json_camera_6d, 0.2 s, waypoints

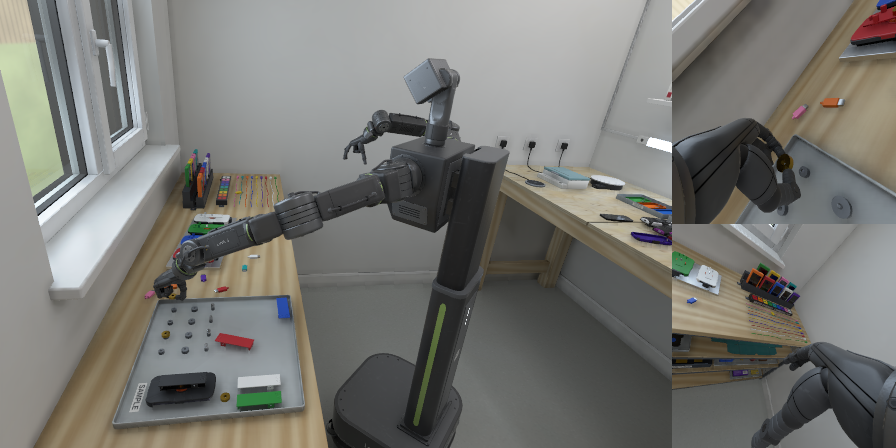R 82 -274 1678, -8 90 42, -82 -30 49, 81, tips 13 -11 103, 20 90 104, 5 89 105, -8 34 55, -18 33 50. L -453 209 1090, -8 91 41, 98 14 -12, 8, tips 15 -24 90, 15 -52 92, 6 -37 55, -8 -34 50, -18 -34 45. Base. Camera 1525, 8 -91 -42
{"right": {"position": [0.082, -0.274, 1.678], "rotation": [-0.567, 0.307, -0.764, -0.820, -0.297, 0.489], "gripper": 0.081, "thumb": [0.013, -0.011, 0.103], "index": [0.020, 0.090, 0.104], "middle": [0.005, 0.089, 0.105], "ring": [-0.008, 0.034, 0.055], "little": [-0.018, 0.033, 0.050]}, "left": {"position": [-0.453, 0.209, 1.090], "rotation": [0.169, -0.393, 0.904, 0.982, 0.143, -0.121], "gripper": 0.008, "thumb": [0.015, -0.024, 0.090], "index": [0.015, -0.052, 0.092], "middle": [0.006, -0.037, 0.055], "ring": [-0.008, -0.034, 0.050], "little": [-0.018, -0.034, 0.045]}, "base": [0.000, 0.000, 0.000]}

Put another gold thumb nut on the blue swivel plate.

{"right": {"position": [0.082, -0.274, 1.678], "rotation": [-0.567, 0.306, -0.765, -0.820, -0.297, 0.489], "gripper": 0.080, "thumb": [0.013, -0.011, 0.103], "index": [0.020, 0.090, 0.104], "middle": [0.005, 0.089, 0.105], "ring": [-0.008, 0.034, 0.055], "little": [-0.018, 0.033, 0.050]}, "left": {"position": [-0.450, 0.181, 1.077], "rotation": [0.170, -0.393, 0.904, 0.982, 0.143, -0.122], "gripper": 0.000, "thumb": [0.015, -0.027, 0.089], "index": [0.016, -0.048, 0.090], "middle": [0.006, -0.037, 0.054], "ring": [-0.008, -0.034, 0.050], "little": [-0.018, -0.034, 0.045]}, "base": [0.000, 0.000, 0.000]}
